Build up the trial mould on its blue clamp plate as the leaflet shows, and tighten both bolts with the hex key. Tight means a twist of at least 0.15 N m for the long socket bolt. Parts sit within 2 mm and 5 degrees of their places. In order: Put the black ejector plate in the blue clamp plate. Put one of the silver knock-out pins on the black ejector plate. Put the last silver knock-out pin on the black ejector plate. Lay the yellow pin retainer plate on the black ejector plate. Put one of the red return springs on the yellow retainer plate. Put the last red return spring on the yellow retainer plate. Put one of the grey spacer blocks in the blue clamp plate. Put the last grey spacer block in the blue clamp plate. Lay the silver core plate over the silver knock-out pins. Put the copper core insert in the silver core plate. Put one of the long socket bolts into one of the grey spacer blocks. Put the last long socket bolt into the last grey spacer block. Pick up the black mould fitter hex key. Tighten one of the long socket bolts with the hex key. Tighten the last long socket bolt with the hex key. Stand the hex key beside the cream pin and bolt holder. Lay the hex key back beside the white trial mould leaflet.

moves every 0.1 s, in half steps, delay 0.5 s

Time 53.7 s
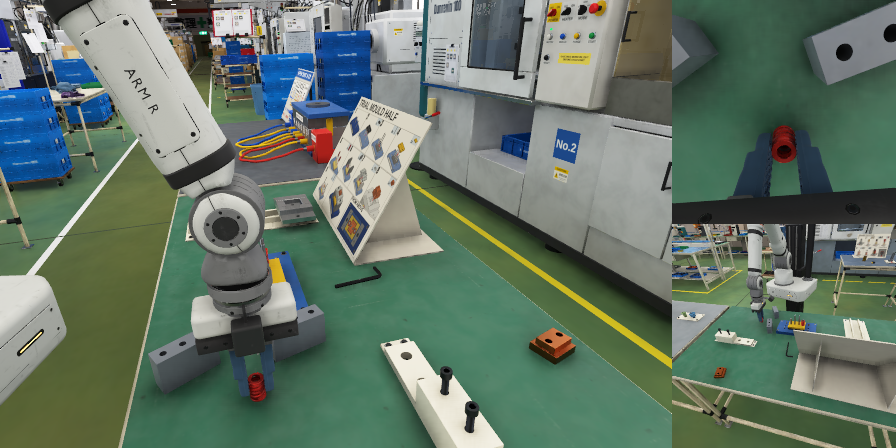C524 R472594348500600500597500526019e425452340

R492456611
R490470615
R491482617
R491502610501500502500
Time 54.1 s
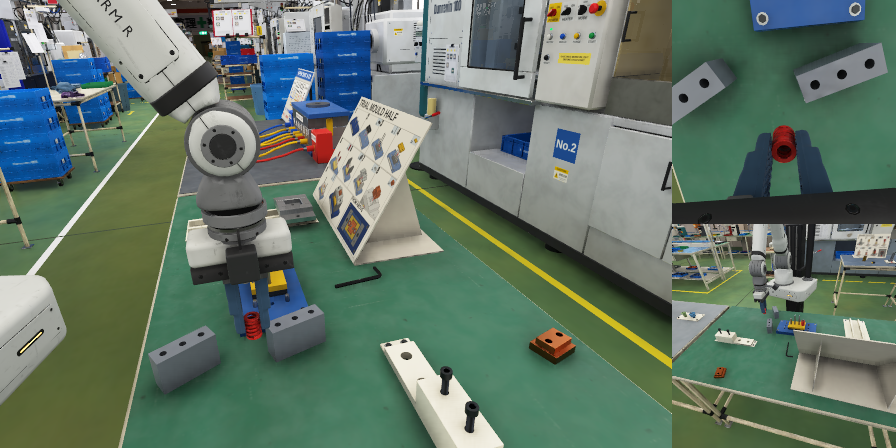C524 R471576360500600500597500526019e413445344

R493520594
R496538557
R498544523
R500530500
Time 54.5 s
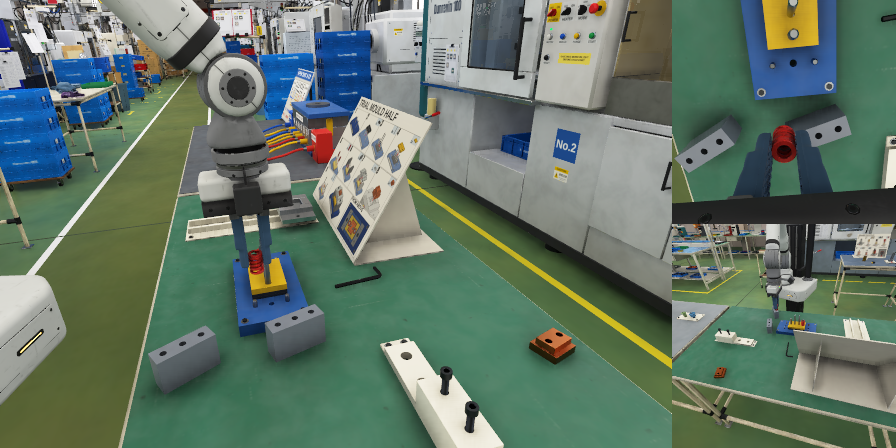C524 R469568382500600500597500526019e409445352

R501512497
hold
hold
hold
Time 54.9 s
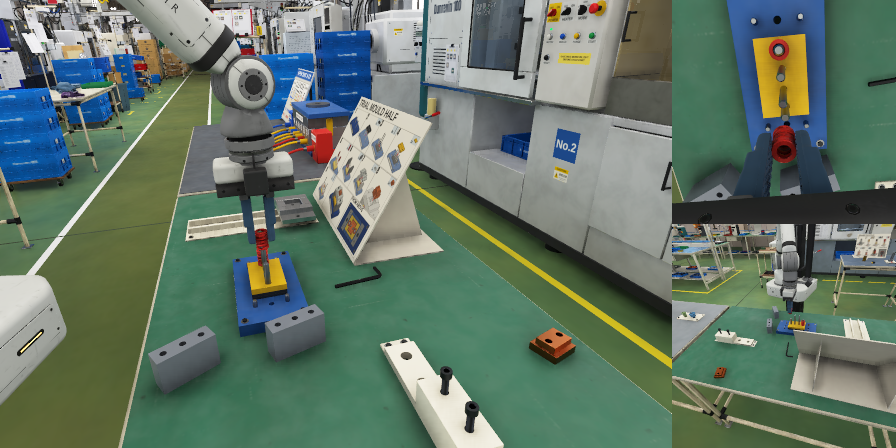C524 R468573398499600500597501526019e413449361

R500502500
R501506502
R501510502
R500512500
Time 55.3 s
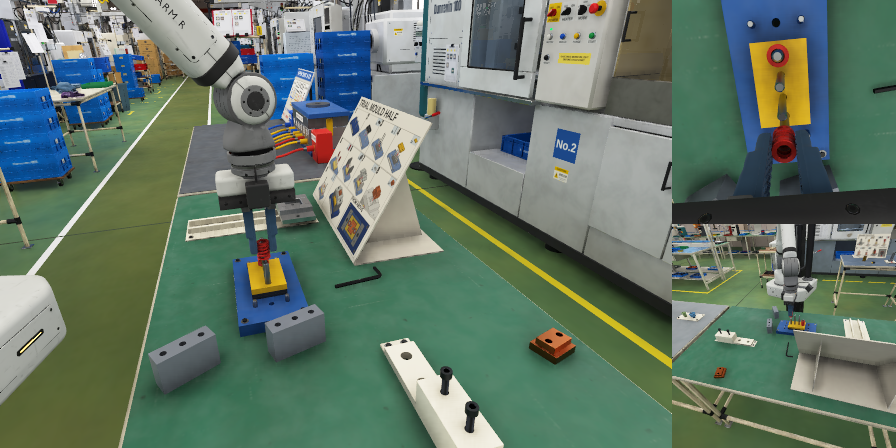C524 R468576398499600500597501526019e414450361

R500512500
R500512500
R500512500
R500512500
R500512500
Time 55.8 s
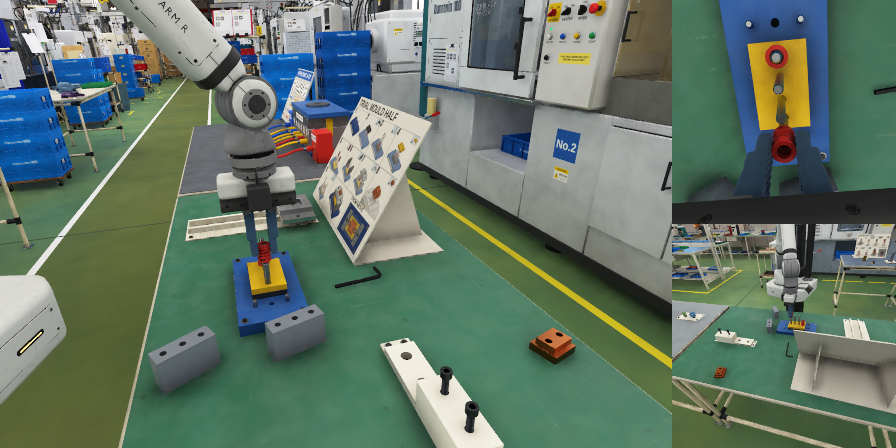C524 R468577398499600500597501526019e415451362

R500512500
R500512500
R500512500
R500512500
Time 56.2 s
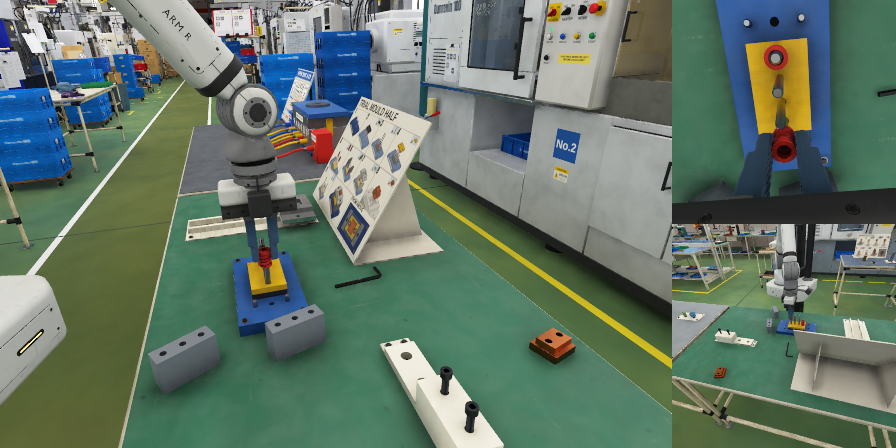C524 R468580398499600500597501526019e416452362

R500512500
R500512500
R500512500
R500512500
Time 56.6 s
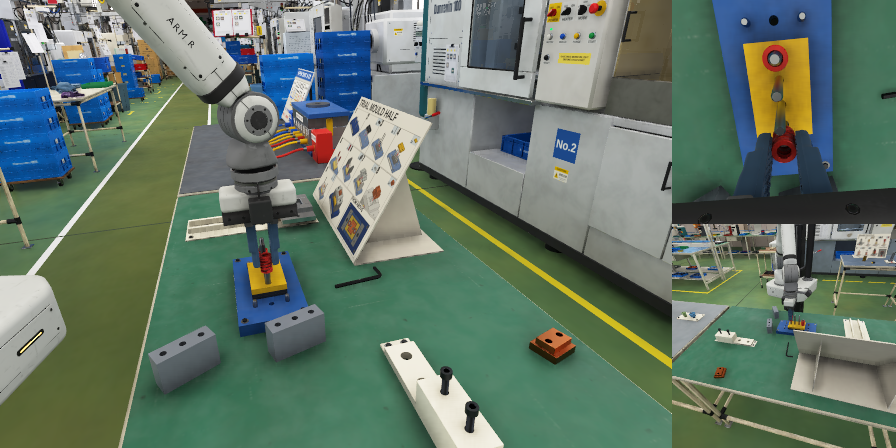C524 R468583398499600500597501526019e418453363

R500512500
R500512500
R500508500
hold
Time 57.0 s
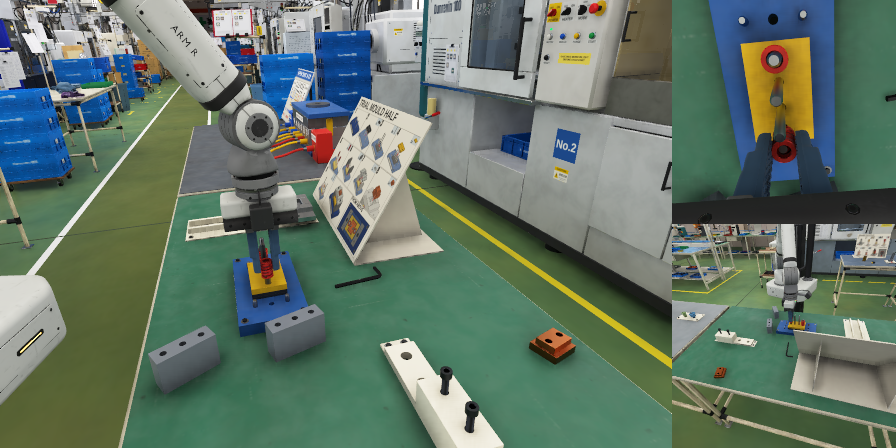C524 R468585398499600500597501526019e419454364

hold
R500500500500500500511
hold
hold
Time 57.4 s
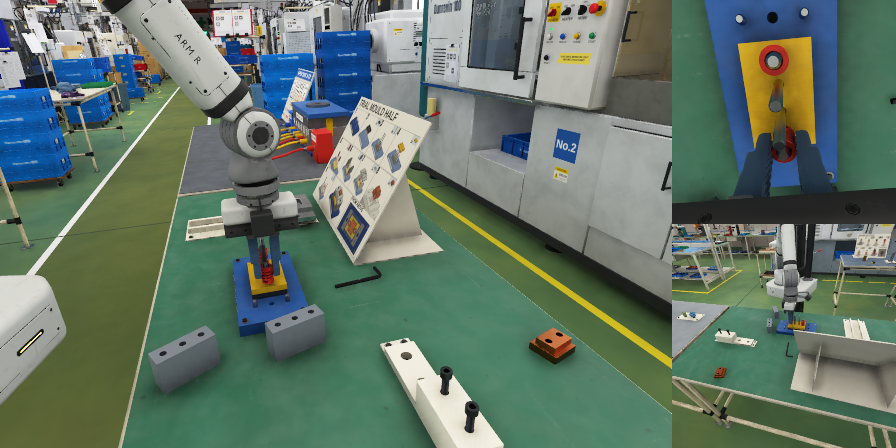C524 R468587398499600500597501526019e420455365

hold
R499496498
R499472498
R499444498
R505418490500496500500
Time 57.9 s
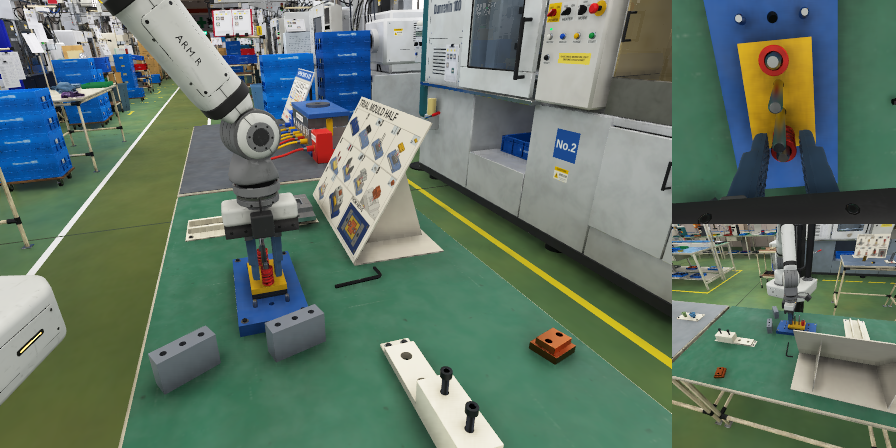C524 R468587398499600500597501526030e420455365

R512416474500492500540
R528442444500484500540
R541478419500476500540
R549510405500472500540
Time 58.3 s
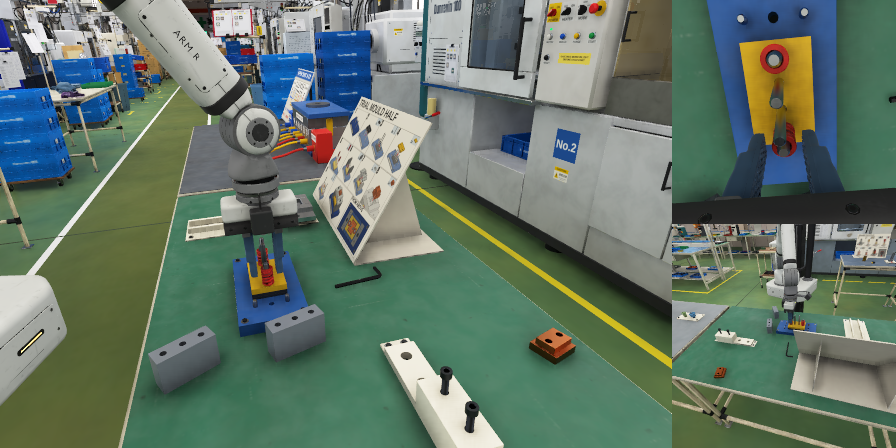C524 R468582398499600500597500526030e418453363

R548528408499472498540
R540546420499476498540
R531560440497482499537
R518558465498490501500
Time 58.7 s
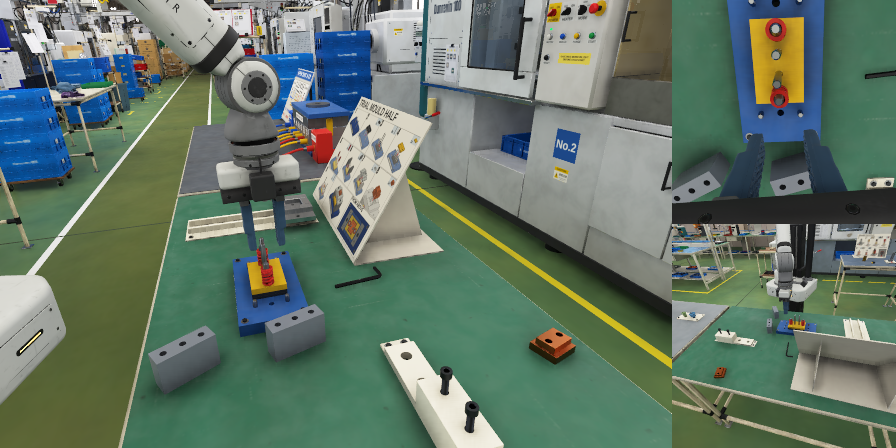C524 R473570388500600501593500536041e414448355

R509546485
R502526496
R500510500499500498500
hold
